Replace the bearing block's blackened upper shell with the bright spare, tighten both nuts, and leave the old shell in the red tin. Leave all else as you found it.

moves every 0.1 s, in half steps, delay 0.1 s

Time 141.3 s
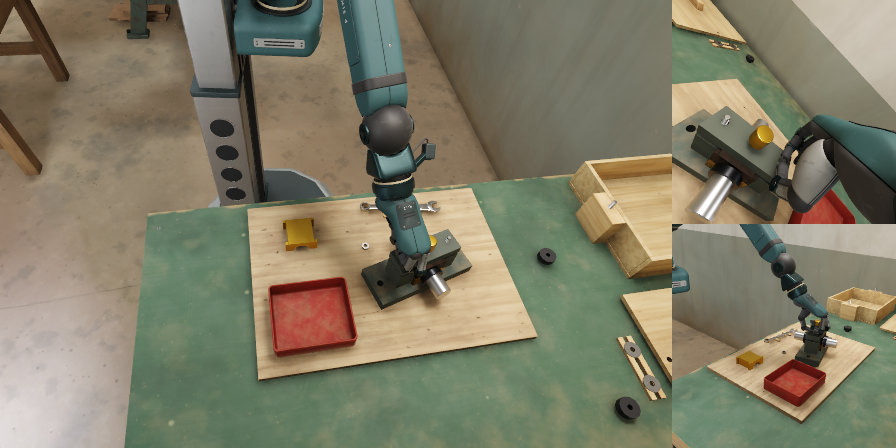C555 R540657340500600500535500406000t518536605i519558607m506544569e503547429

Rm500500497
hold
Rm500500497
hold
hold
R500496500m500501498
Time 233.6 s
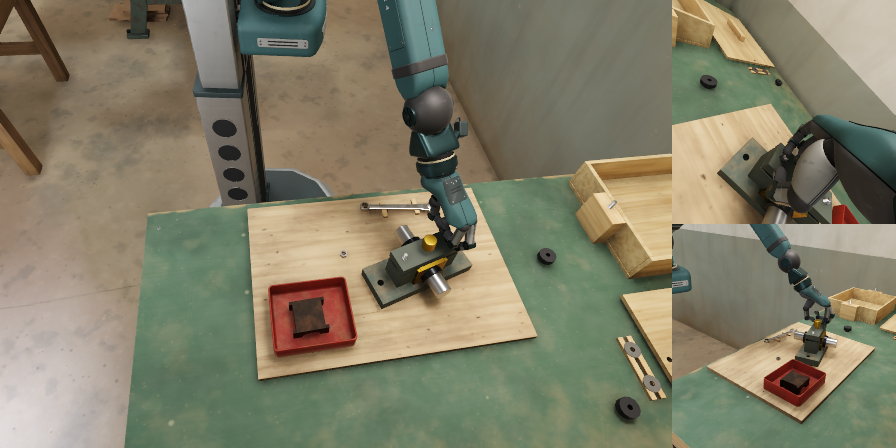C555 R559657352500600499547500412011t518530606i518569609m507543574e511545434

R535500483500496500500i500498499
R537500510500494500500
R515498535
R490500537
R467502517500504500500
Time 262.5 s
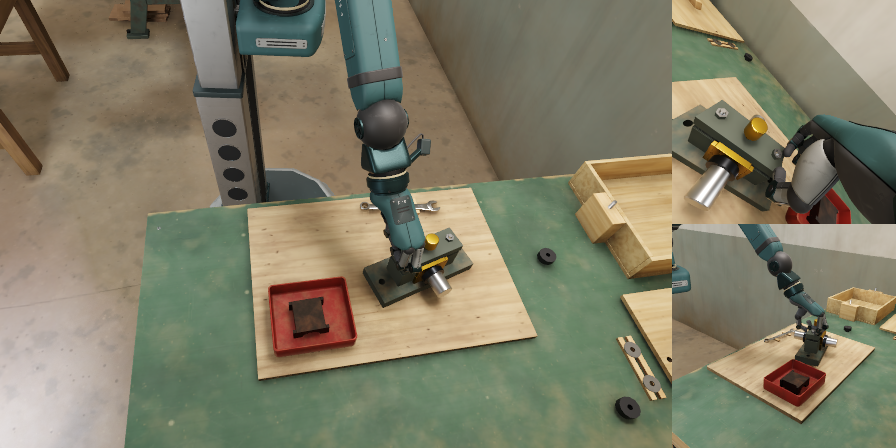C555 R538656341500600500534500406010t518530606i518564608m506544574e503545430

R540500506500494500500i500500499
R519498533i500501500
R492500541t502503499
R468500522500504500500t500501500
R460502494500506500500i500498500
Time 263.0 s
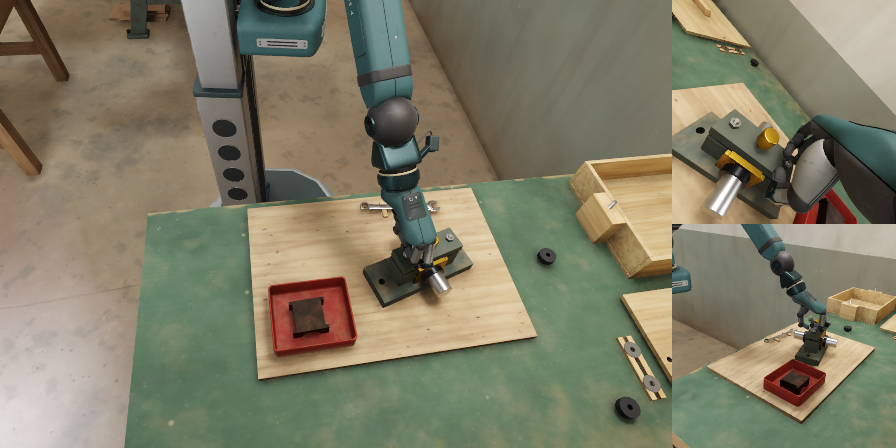C555 R542656344500600500537500407011t518530606i518568609m506544574e504545431

R472504471i500493498
R502502462
R532500479500496500500
R540500506500494500500i499500500
R519498533i500501500
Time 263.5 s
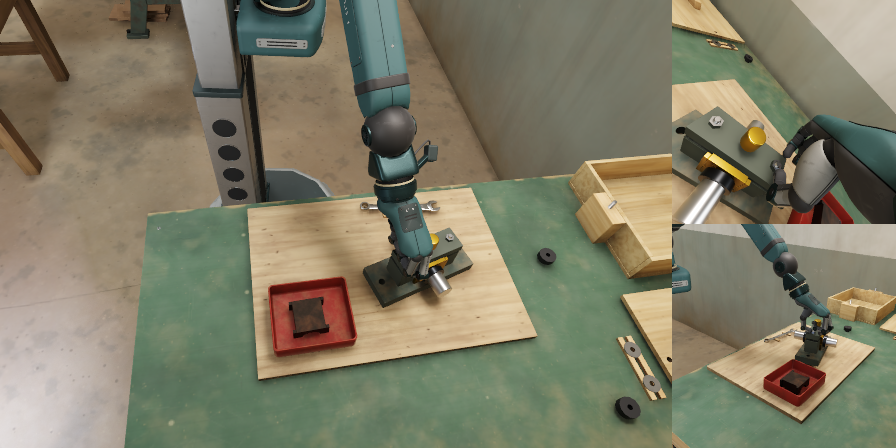C555 R542657339500600500536500407012t515527607i518563607m506544574e504547428

R492500539t502503499
R468500522500504500500
R460500494502506500500
R478502472502506500500i500494498
R504504462500502500500i500494499
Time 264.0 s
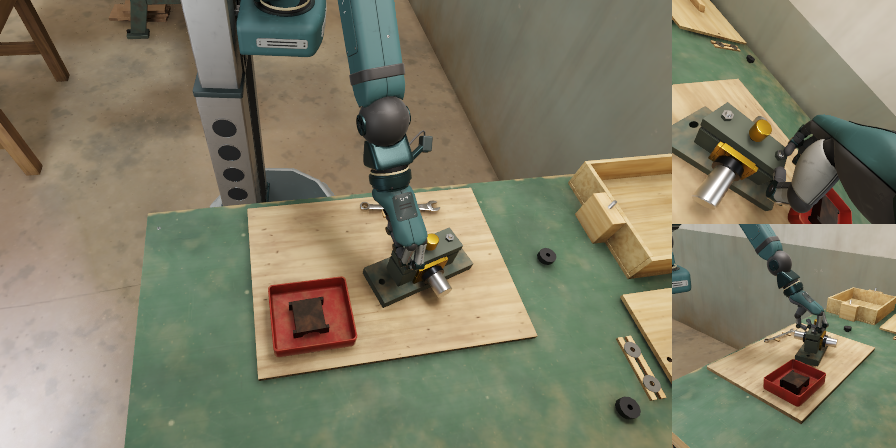C555 R538656343500600500534500406010t518530606i517567608m506544574e503544431

R530502478500496500500i500498500
R538500506500492500500
R521498534
R494500540
R468500522500504500500
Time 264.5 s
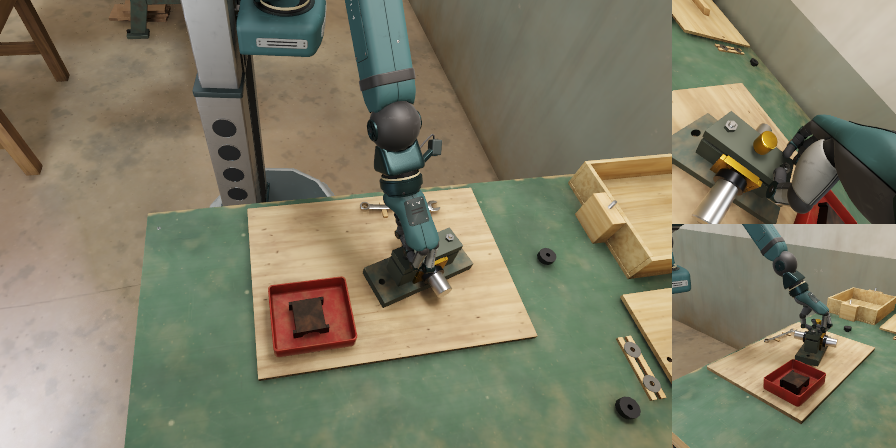C555 R543657343500600500537500407009t517530606i518564608m506544574e505546429

R460500494500508500500
R470502471
R498502461i501494498
R532500479500496500500i500498499
R540500506500494500500
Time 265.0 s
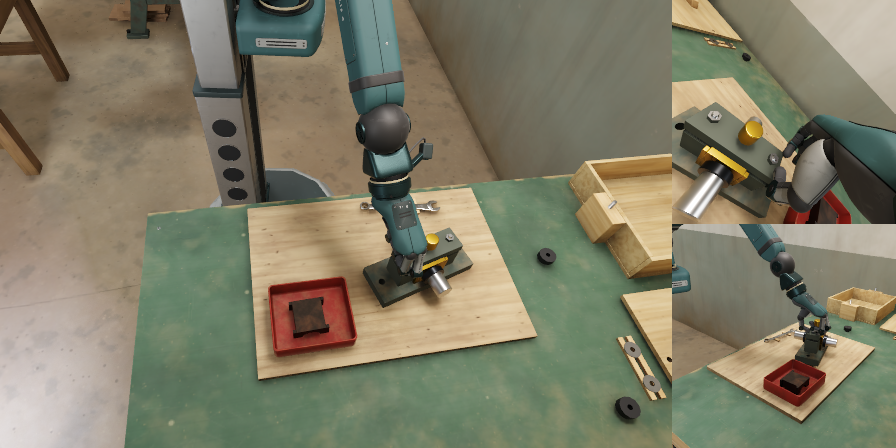C555 R539656339500600500534500406009t518530606i518564608m506544574e503546429

R519498533500494500500i500501500
R494500540500498500500
R468500522500504500500
R460500494500508500500
R472502471i500494499
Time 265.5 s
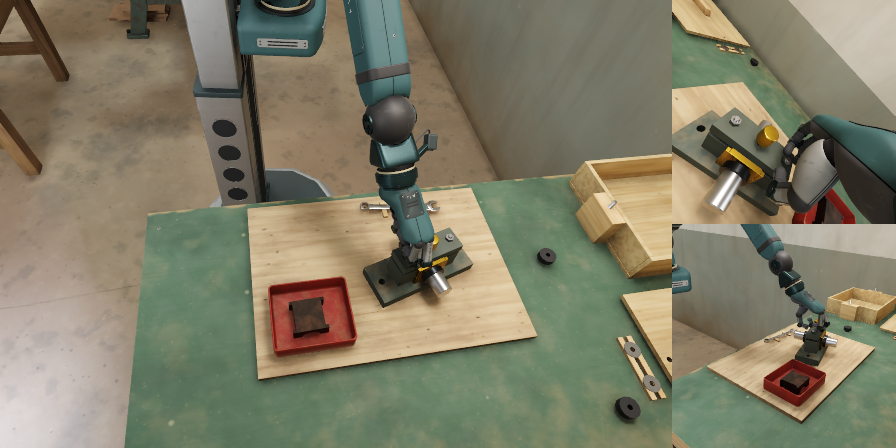C555 R541656344500600499536500407012t518530606i518570609m506544574e504544431

R502502462i500493498
R532502479500496500500i500498499
R538502506500494500500
R520498531i500501500
R494500540
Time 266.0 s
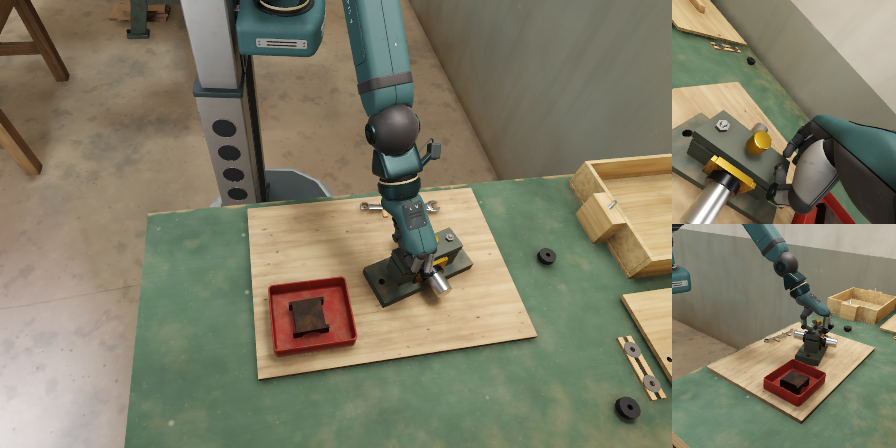C555 R543656341500600500536500407010t517529607i518564607m506544574e505547429

R468500522500504500500
R460500496500506500500i500499500
R472502471i500494499
R502502462i500494499
R530500478500496500500
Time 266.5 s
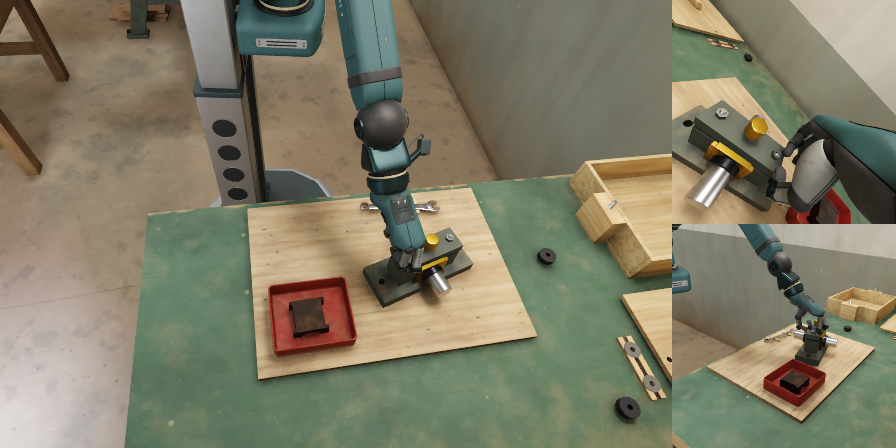C555 R538656341500600500534500406009t518530606i518564608m506544574e503545430

R538500506500494500500i499500500
R519498533i500501500
R494500540
R468500522500504500500
R462500498502506500500
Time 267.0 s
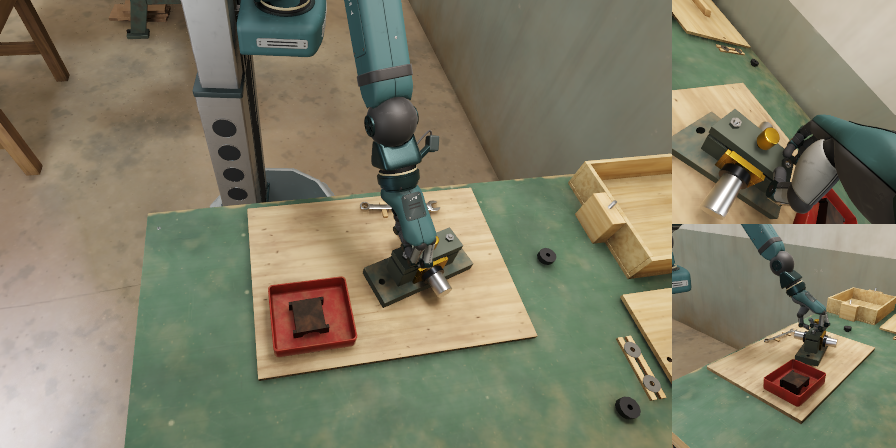C555 R542656345500600499536499407011t518530606i518567609m506544574e504545431

R478502485502504500500i500495499
R502502484i500493498
R516500490500498500500i500495499
Ri500499500
R500498500i500501500
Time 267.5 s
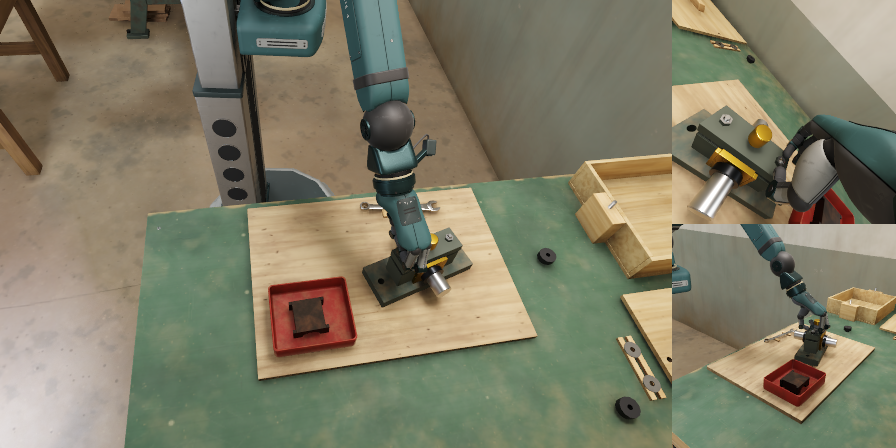C555 R541656342500600500535500406008t518530606i518563607m506544574e504546430

hold
hold
R502500502
R504500515500498500500
R506500525
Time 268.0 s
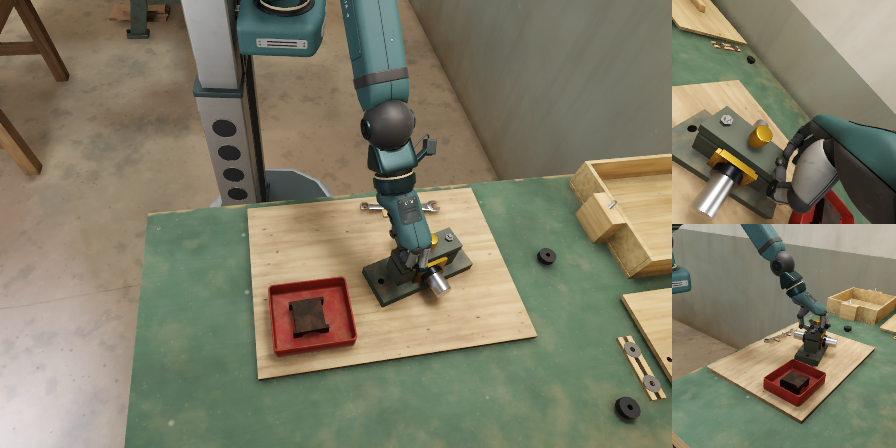C555 R541656342500600500535500406009t518531606i518564608m506544574e504545430

R487502516500500500500
R470502497500504500500i501495499
R477502476i501493498
R502502462i501492498
R528500474500498500500i500498499
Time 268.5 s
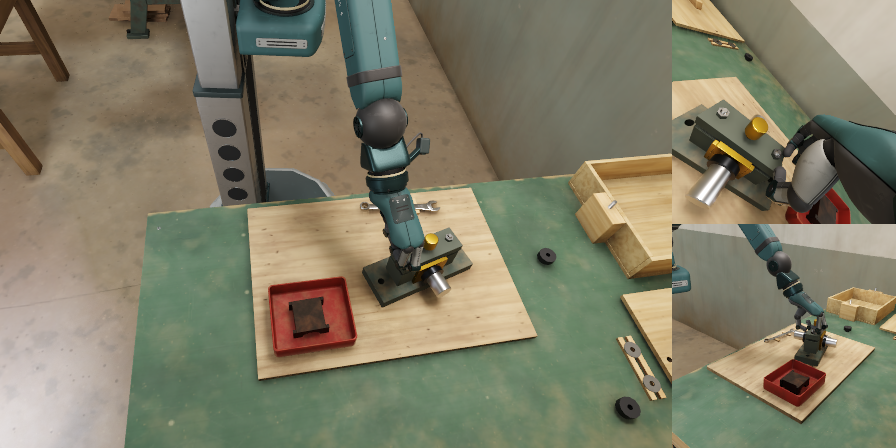C555 R538656341500600500534500406009t518530606i518564608m506544574e502545430

R538500502500494500500
R521498532i499501500
R498500540i500501500
R472500524500504500500
R460500498500506500500
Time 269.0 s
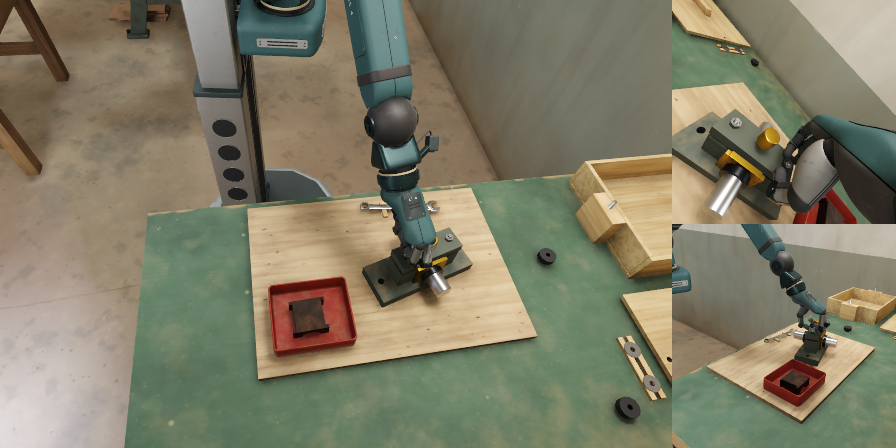C555 R542656345500600499537499407010t518530606i518567608m506544574e504545431

R472502473502506500500
R498502463i500493498
R528500476500498500500i500497499
R538502502500494500500i500499500
R522498530498494500500
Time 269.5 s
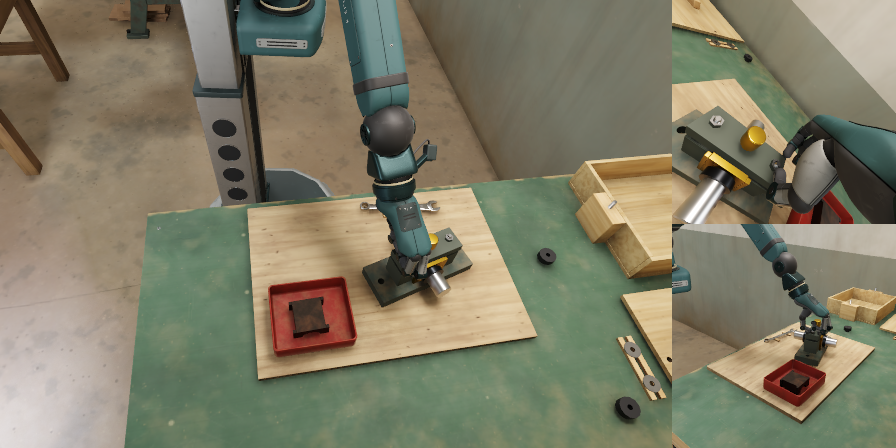C555 R541657340500600500535501406011t516528607i518563607m506544574e504547428

R496500540
R472500524500504500500i500501500
R462500500502506500500
R477502488i500495498
R504502486500500500500i500493498
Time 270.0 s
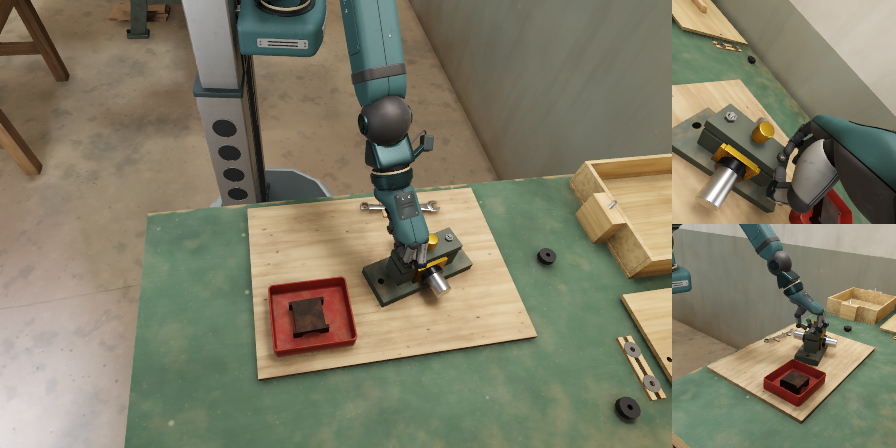C555 R538656344500600500535500406011t518530606i517569609m506544574e503544431

R518500491i500494498
R509500495i500497499
Ri500500501
Ri500501501
R500496500
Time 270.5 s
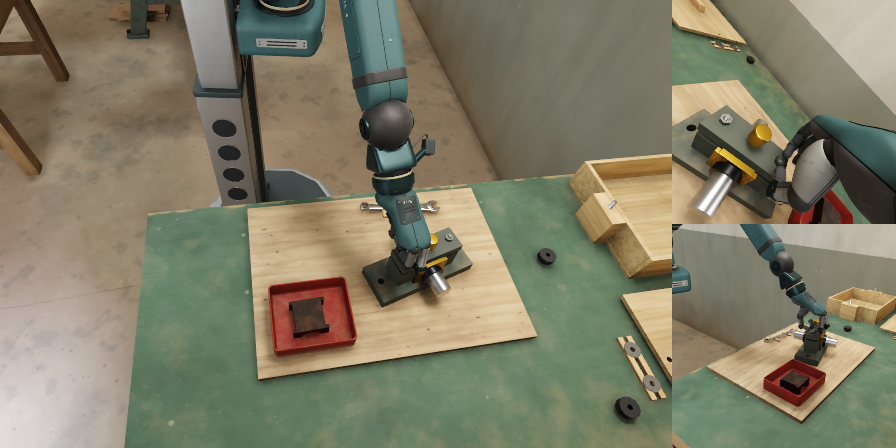C555 R540656342500600500535500406008t518531606i518563608m506544574e504545430

R500478500t500499500i500501500
R500458502
R500446512496500499500
R503444523490498497500
R505456535485498494500
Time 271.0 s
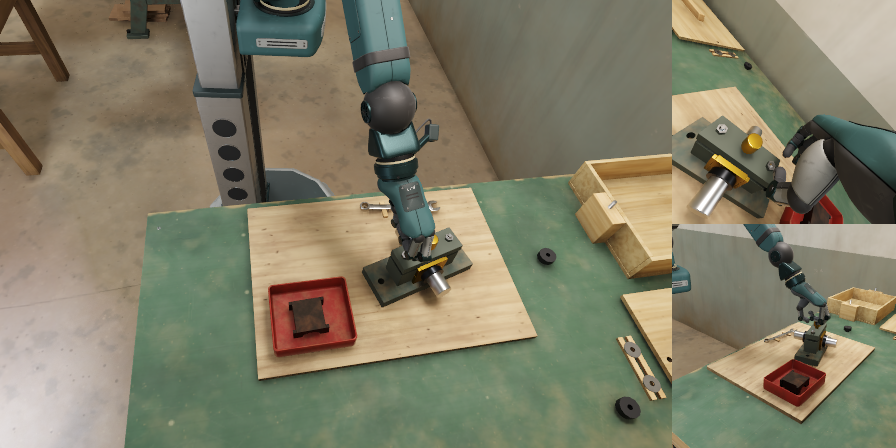C555 R540648343501600498535498407009t518530606i518564608m506544574e502541433

R506472541483496493500
R504484539485496494500
R503488531487498494500
R503494519492498497500
hold
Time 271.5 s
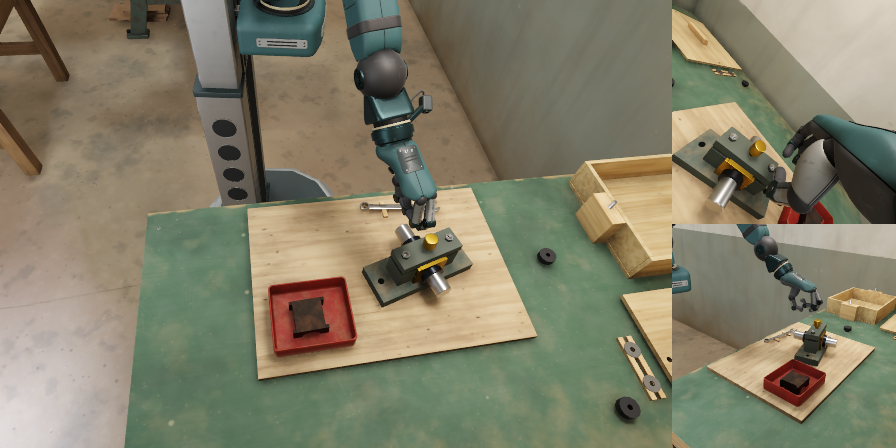C555 R541641352507599484537483409009t518530606i518564608m506544574e500533442

hold
hold
hold
Rt500497505i499504506m500500504
Rt500486514i498517515m499502519
Rt500472518i500531517m498523542
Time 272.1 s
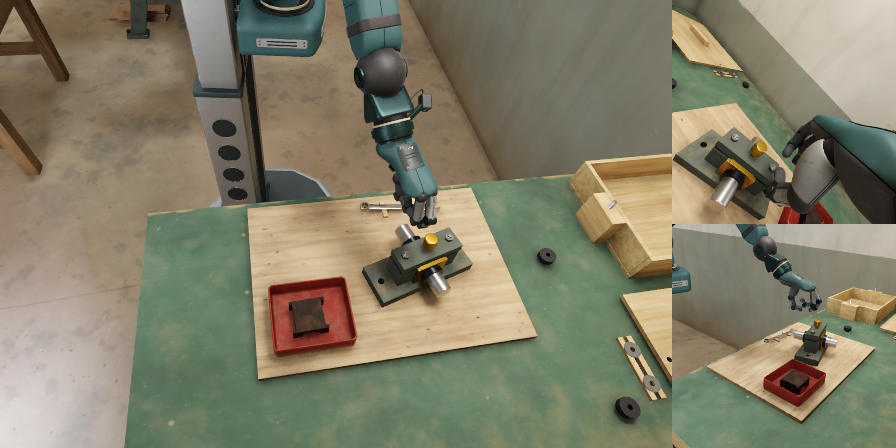C555 R542642352506599484538483409012t518528609i517567612m506543577e500532443

Rt499465512i502532510m498555545
Rt499473504i503521502m499553531
Rt498485499i504510499m500538510
Rt498492498i503505498m500519500
Ri502503499
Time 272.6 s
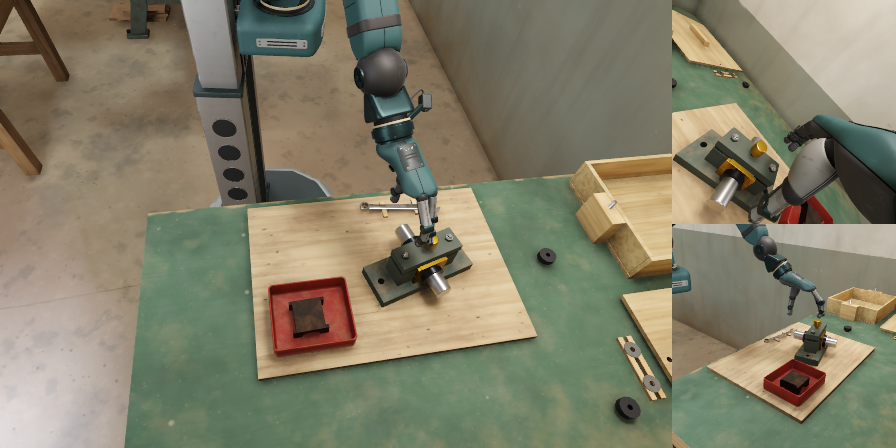C555 R542642352506599484538483409095t516491624i520603625m504598626e500532443

R499502504t499508501i501494501m500493500
R501510520496498497500t500517501i500484501m500488500
R504520541492496497500m500488500
R505530561488494496500t500512500i500489500m500488500
R505536574487494494500t500513500i500489500m500488500
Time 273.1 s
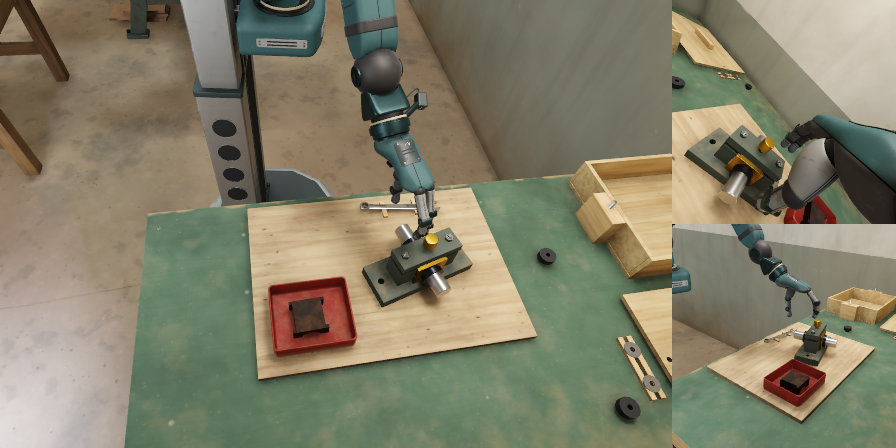C555 R542644357508598481539479410072t515504624i521589625m504592625e501532444

R505542584487492494500t500514500i500488500m500488500
R507544586487492494500t500513500i500489500m500488500
R509544584487490492500t500510500i500488500m500488500
R508540580487492492500t500502500i500497500m500498500
R508536570489492494500t501512498i500491499m500496499
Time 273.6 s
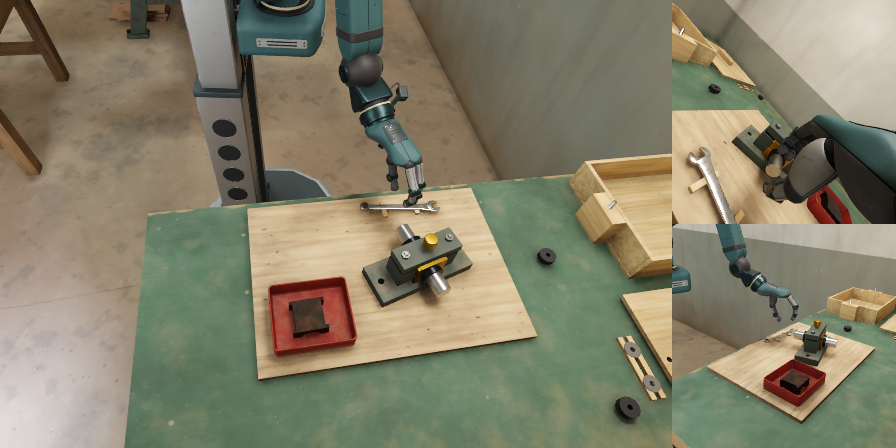C555 R544655378516594469543466417038t515521624i521573626m504574625e504532445

R506528555491492495500t500502500i500497500m500497500
R505516533t500506499i500493499m500495499
R502506512t501514496i500488497m500492498
Rt500498500i500501500m500499500
Rt499495501i500505501
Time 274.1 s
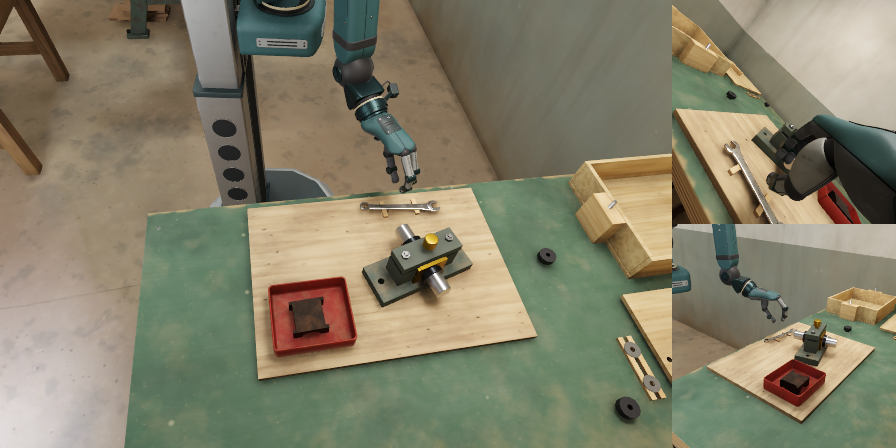C555 R544659387520592465546460421018t516532622i521562624m504568624e509536442

R502500498502500500500
R503506496506500503500
R503512494511500506500
R505516493517500511500
R507520491521500511500
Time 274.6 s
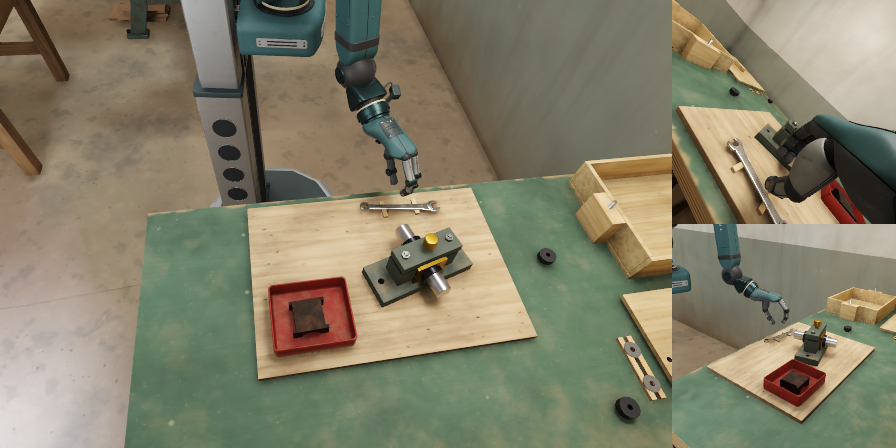C555 R545661387517594470547466418031t515524624i521570625m504570625e509536442

R509522491522500513500
R509524491524498514500
R508522489524498514500
R508522489522500513500
R507522491519500511500
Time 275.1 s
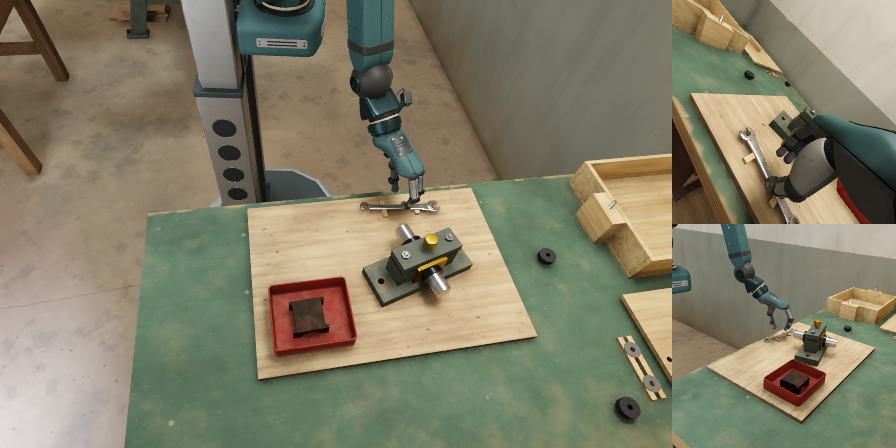C555 R547667385506599490550489414031t515524624i521570625m504570625e509536442

R505522493515500508500
R503524496509500505500
R500524498
R500516500
R500506500500500500500
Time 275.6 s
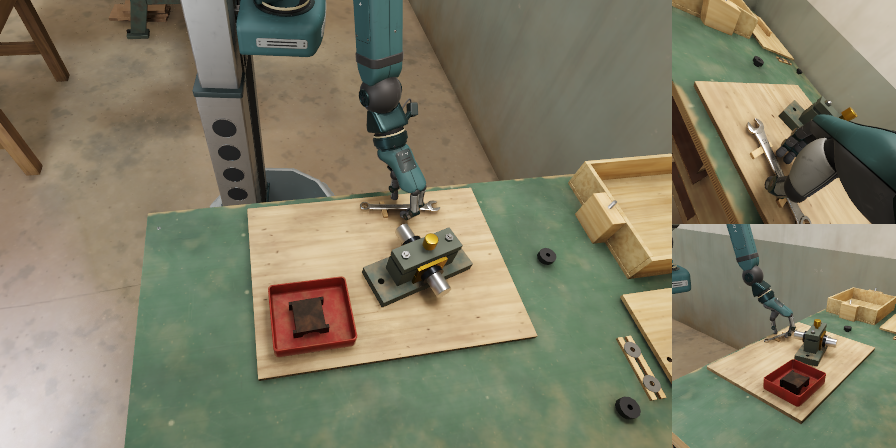C555 R547674384500600500550500414031t515524624i521570625m504570625e511540439

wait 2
Rt500505500i500495500m500496500
hold
Ri500495500m500495500
Rt500504500i500495500m500495500
Rt500503500i500495500m500495500
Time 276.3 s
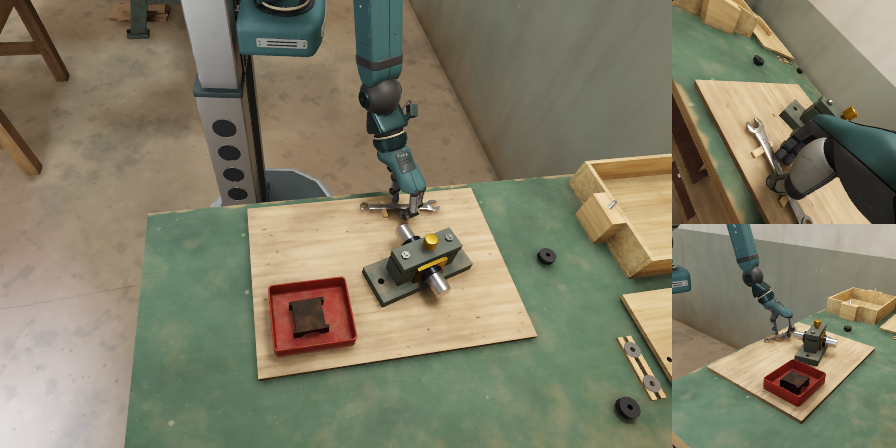C555 R547674384500600500550499414023t515528624i521565625m504566625e512541438

Rt500503500i500495500m500495500
Rt500503500i500494500m500495500
Rt500499500i500500499m500495500
Rm500495500
Ri500501499m500495500
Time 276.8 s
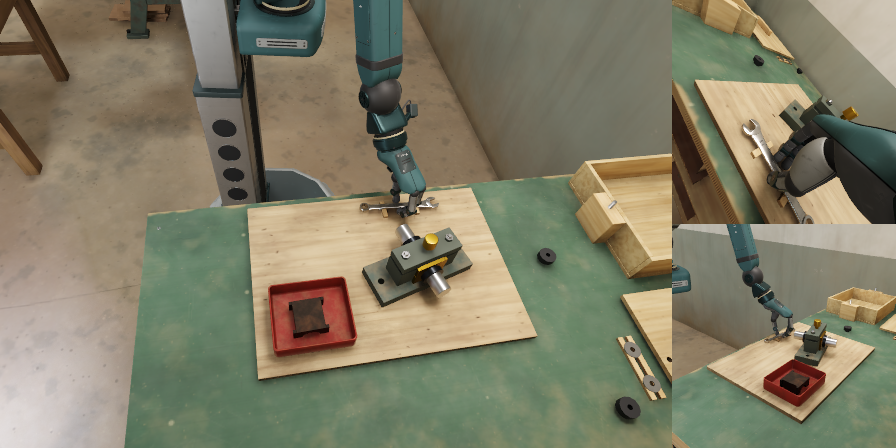C555 R547674384500600499550499414014t515530624i521560626m504558625e512541438

Rm500495500
Ri500502501m500495500
Rt501508498i500497499m500499499
Rt501516496i500492498m500497498
Ri500491497m500498497
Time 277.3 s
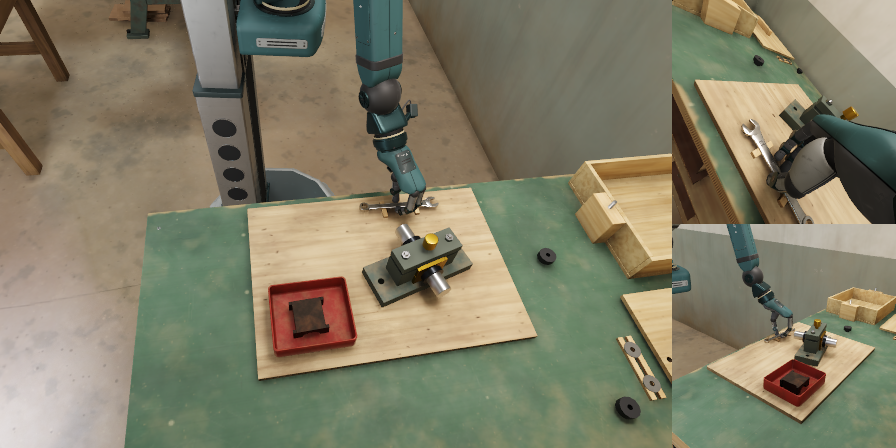C555 R547674384500600499550499414013t515530624i521562625m504553626e512541438

Rt500512497m500495497
Rt500504499i500497499m500498499
hold
Rt500505499
Rt500506498i499497499
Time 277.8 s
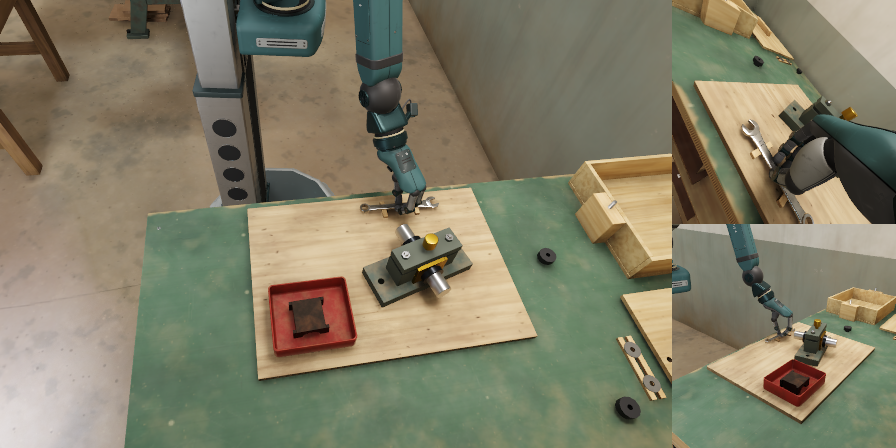C555 R547673384500600499550499414003t516537623i521557624m504552624e511540438

Rt500505499i499498500
Rt500505498
hold
Rt499501500i500501500m500499500
hold
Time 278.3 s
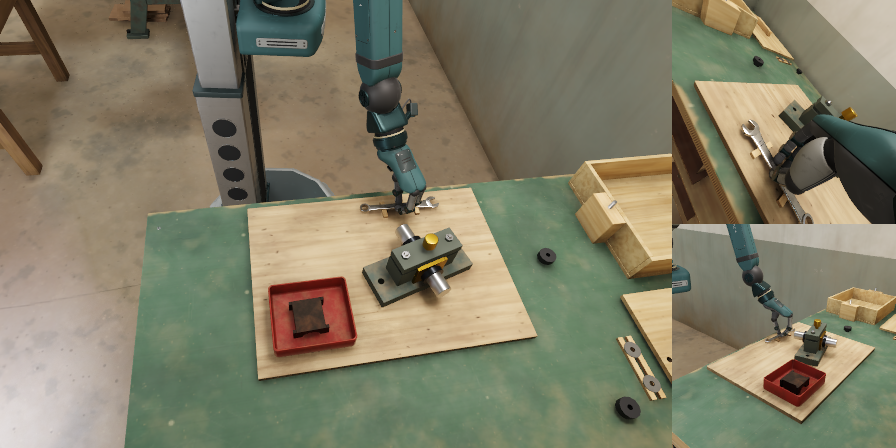C555 R547673384500600499550499414002t516537623i520557624m504552624e511540438

hold
hold
hold
hold
hold
hold
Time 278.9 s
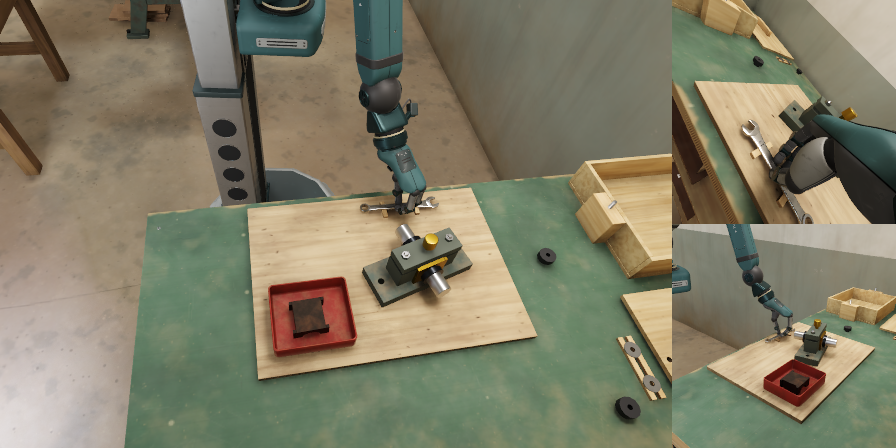C555 R547673384500600499550499414003t516537623i520557624m504552624e511540439

hold
R500500500
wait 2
Rt500502499i500499500
R500500500t500503499
Rt500504498i500498499
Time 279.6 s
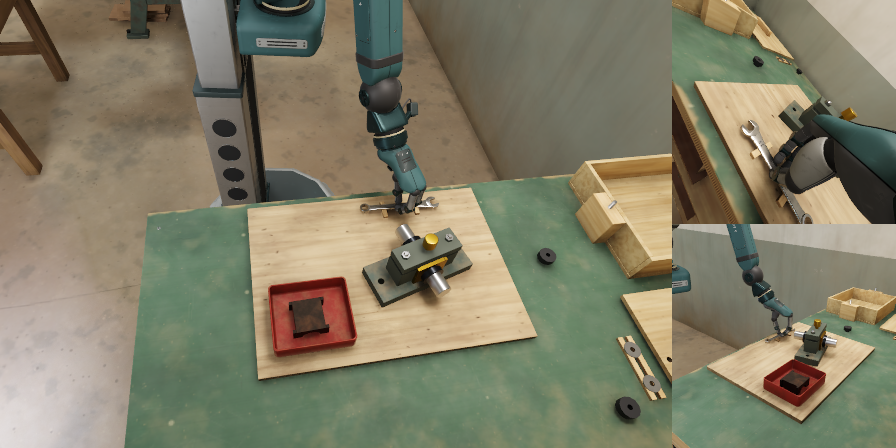C555 R547673384500600499550499414003t516537623i520557624m504552625e511540439

Rt500505498i500498499m501498499
Rt500506498i500497499
hold
R500504500t499500500i500502501m500503500
R500506500t499492501i501509501m500512501
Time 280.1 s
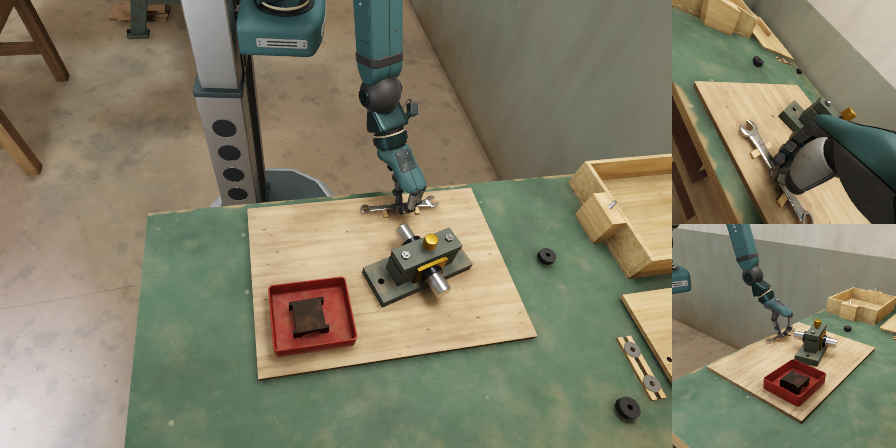C555 R547673384500600499550499414002t516538623i520557624m505553625e511540439

R500506500t499487502i501513502m500517501
Rt499485501i501513501
Rt499489501i500507501
Rt500496500i500502500
R502500500
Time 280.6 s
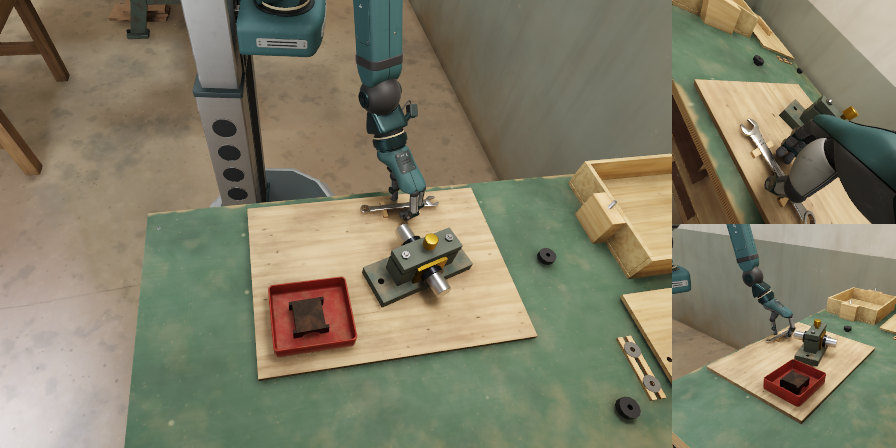C555 R547674384500600500550500414032t515523624i521571626m504569626e511541438

R502504502t500501500
R501506504
hold
hold
Rt500501500i500498500m500498500
Rt500505500i500495500m500494500
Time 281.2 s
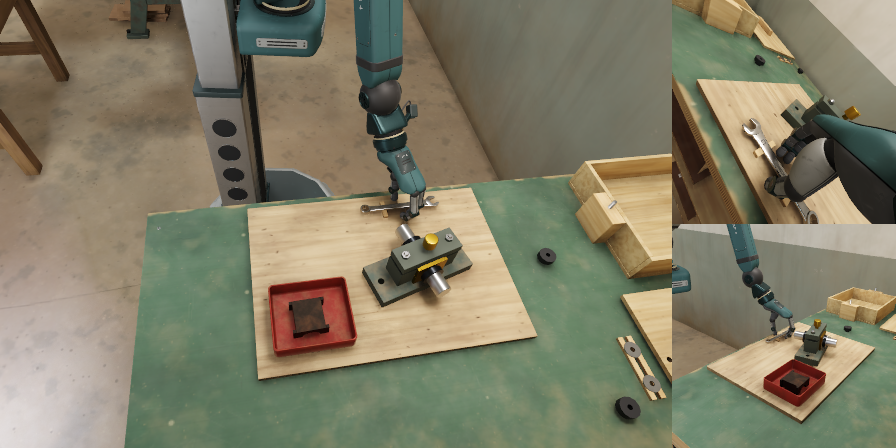C555 R548674385500600500551499414032t515523624i521570625m504570626e512541438

Ri500495500
Rt500505500i500495500m500494500
Rt500504500i500494500m500494499
Rt500504500i500495500m500494500
Rt500504500i500494500m500494500
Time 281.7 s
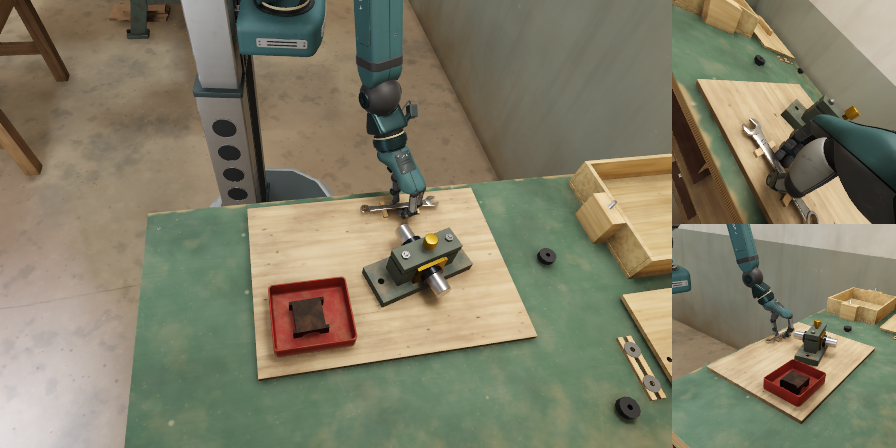C555 R548674385500600500551499414018t515529624i521563626m505561625e512541438

Rt500504500i500494500m500495500
Rt500499500i500499500m500494500
Rt500499500m500494500
Rt500502500i500496499m500499500
Rt501512497i499491497m500499498
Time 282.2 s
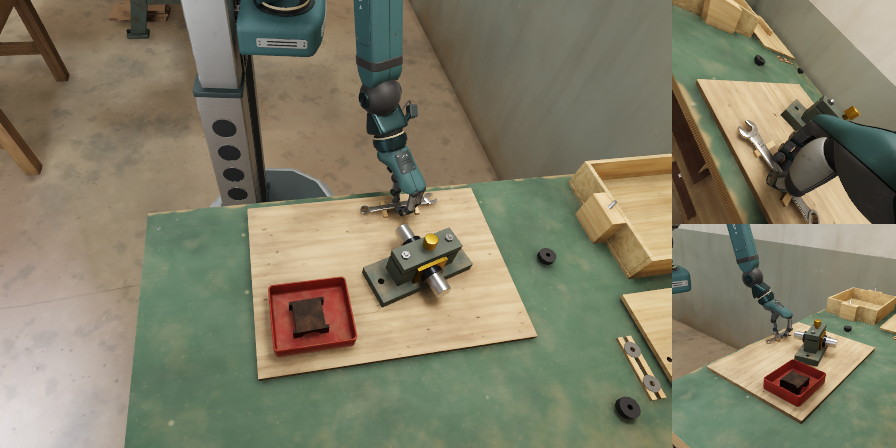C555 R548674385500600500551499414012t515529625i521560626m504554626e512541438

Rt502520494i499487496m500497497
Rt502524491i499485494m500494496
Rt502522492
Rm500492496
hold
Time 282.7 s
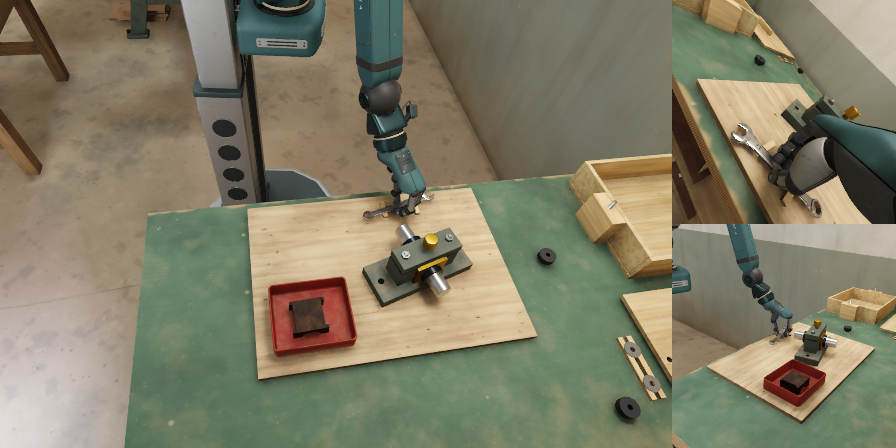C555 R548675385500600500551500414008t515533624i522557625m504555625e512541438

hold
R500494500
R500488500
R500482500
R500474500
R500458500
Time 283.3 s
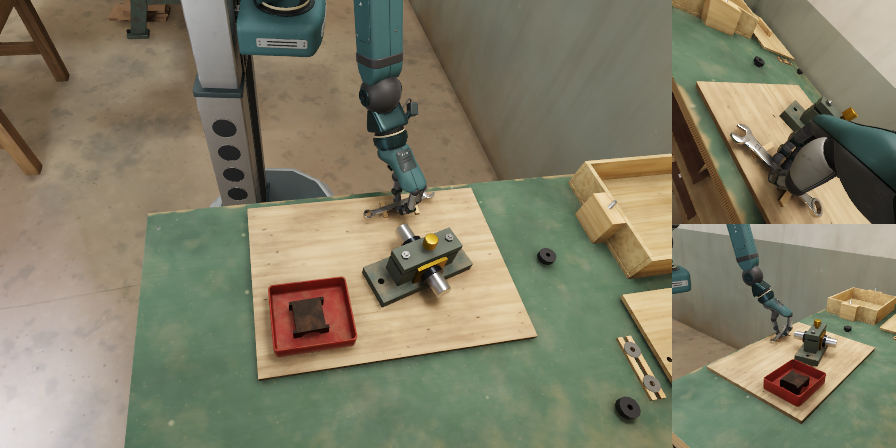C555 R547673385500600500551500414008t514533624i522557625m504555625e511540439

R500442502
R500424500
R500412498
R500408484498502500500
R497416465498504498500
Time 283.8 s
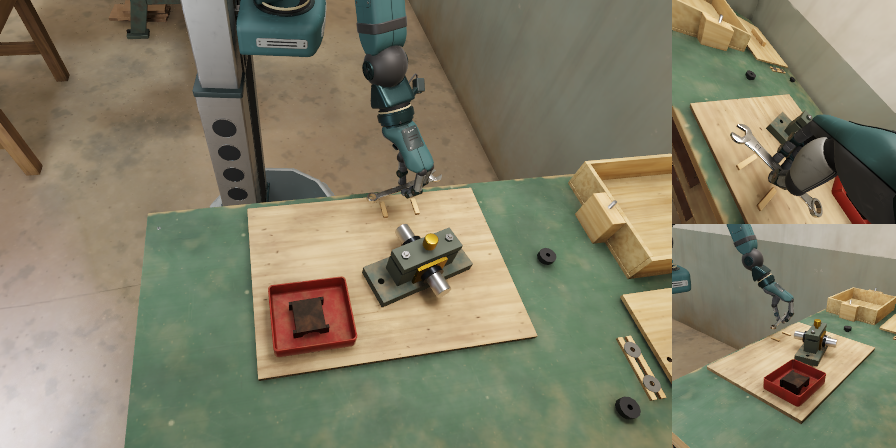C555 R548656385500600499551499414008t514533624i522557625m504555625e505530449

R495442437494508497500
R493470412490510497500t504521493
R491490398491510495500
R492492396489510494500
R490492395489510494500
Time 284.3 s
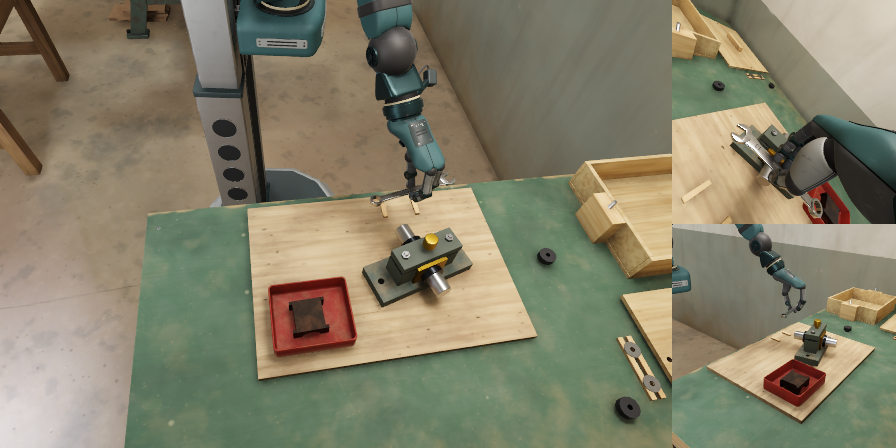C555 R547644367503600494545493411008t515533624i522557625m504555625e502529449

R489492397489510494500
R489494399488508496500
R490494405488508496500
R492494418488506496500
R493494436490506497500
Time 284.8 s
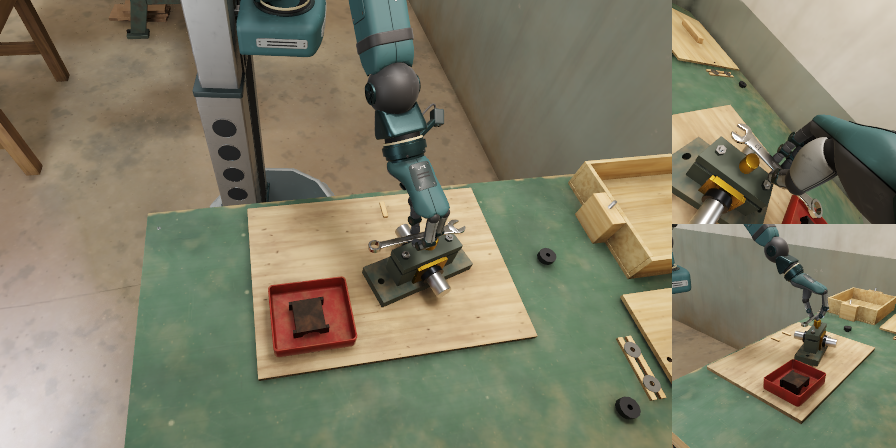C555 R545642341506599485537484408008t515533624i522557625m504555625e502538437

R496498463
R498498486
hold
R498498500498500500500
hold
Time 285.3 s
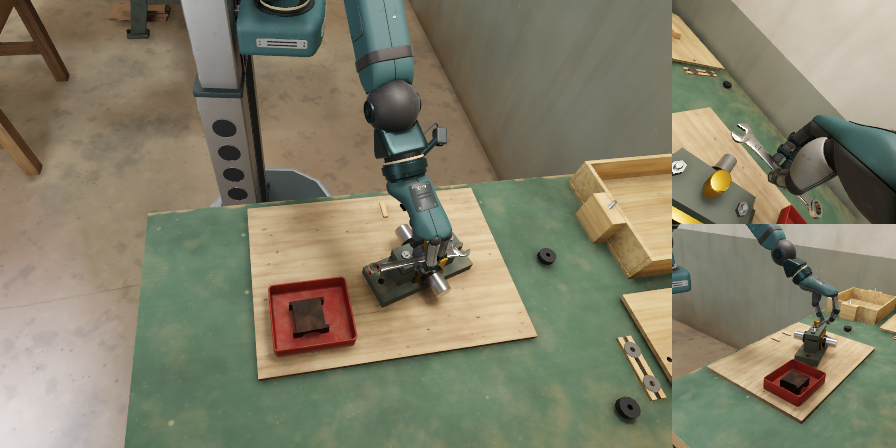C555 R544641332507598481534480408008t515533624i522557625m504555625e502542433

hold
B499500500
B491500500
B477500500
R496498501 B462500500
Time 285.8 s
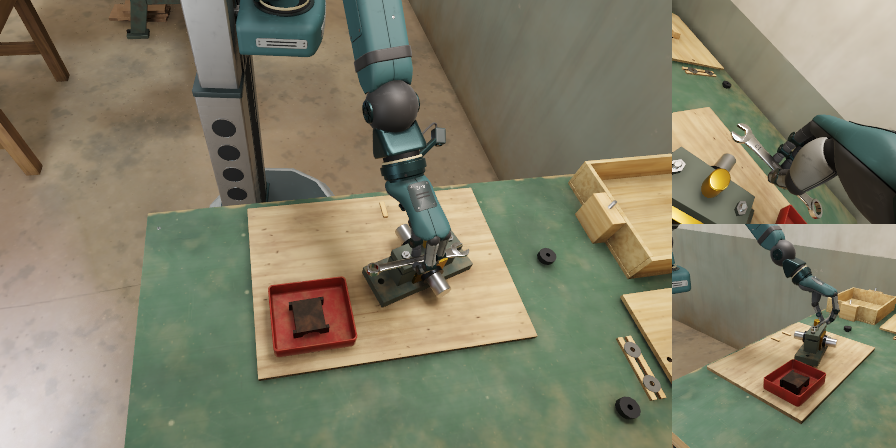C555 R543641332507598480534479408008t515533624i522557625m504555625e501542433

B450500500
B443500500
B442500500
B448500500
B458500501
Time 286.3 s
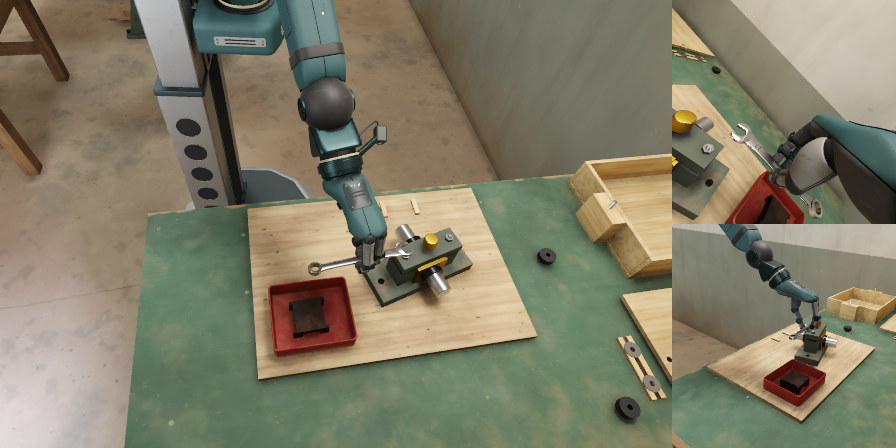C555 R518641332507598480534479408008t515533624i522557625m504555625e477542432

B473500501
hold
hold
hold
hold
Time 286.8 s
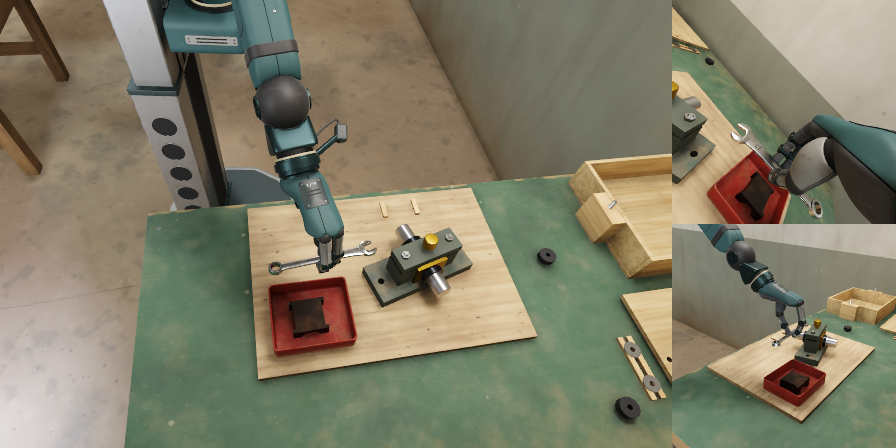C555 R507641331507598480534479408008t515533624i522557625m504555625e465542432

hold
hold
R502500500
hold
hold
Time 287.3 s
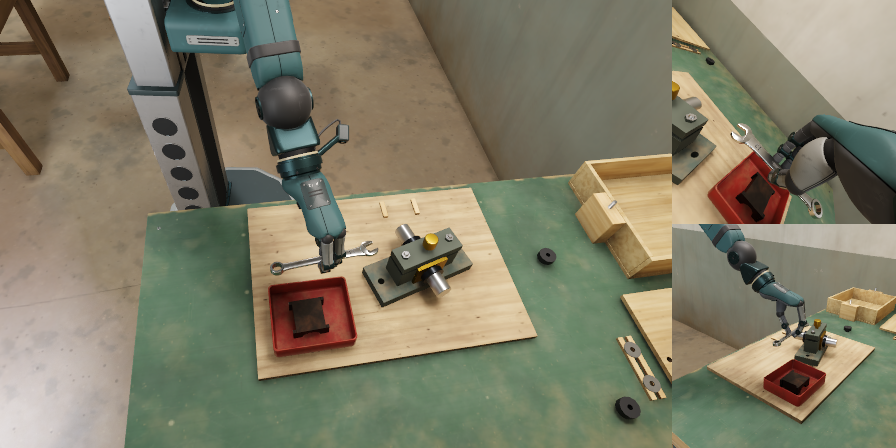C555 R507641331507598480535479409008t515533624i522557625m504555625e465542432

R512500498501496504500
R525502494505490509500
R536506491506486513500
R542506488506482515500
R546508489507480517500m501491495
